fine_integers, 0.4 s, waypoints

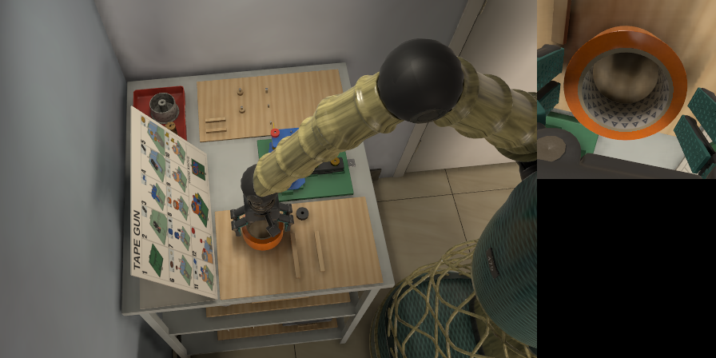R 674 -198 47, 0 0 -100, 100 4 0, 112. Base. Camera 682 320 1286, -2 -46 -89, -100 7 -1
67390,-19802,4696,21748,22606,32,11200,0,0,0

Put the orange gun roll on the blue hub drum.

67373,-19798,3085,21734,22596,56,11200,-2,2,-3
